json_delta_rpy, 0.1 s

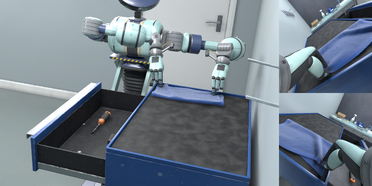R 416 245 185, -2 20 -98, 99 13 1, 0, tips 16 38 124, 16 55 125, 7 45 63, -10 43 55. L 400 500 178, 7 1 -100, -100 1 -7, 0, tips 16 -37 122, 16 -58 123, 7 -43 70, -10 -40 62. Camera 1979 574 779, -89 -25 -38, -29 96 6

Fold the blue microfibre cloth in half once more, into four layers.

{"left": {"position": {"x": 1.9, "y": 0.2, "z": -0.1}, "index": {"index_x": -0.3, "index_y": 1.1, "index_z": -0.3}, "middle": {"middle_x": 0.1, "middle_y": 0.0, "middle_z": -1.8}, "ring": {"ring_x": 0.0, "ring_y": -0.5, "ring_z": -1.4}}}
